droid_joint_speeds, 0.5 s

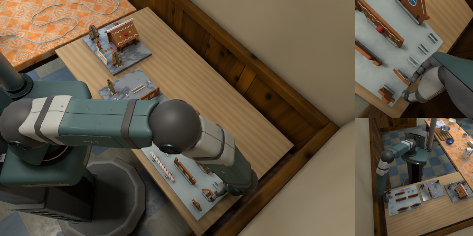R joints 11 65 82 33 -48, 561 -115 84, -48 -36 -80, 64 48 -60, 11, tips 15 20 124, 20 49 107, 6 44 68. Torso joints 827. Base. Camera 340 -249 998, 10 45 -89, 100 -5 8

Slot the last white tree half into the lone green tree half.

[0.00, 0.03, -0.03, -0.01, 0.00, 0.93, 0.005, 0.010, 0.000, 0.000, 0.000, 0.000, 0.000, 0.000, 0.000, 0.000, 0.000, 0.000, 0.000]
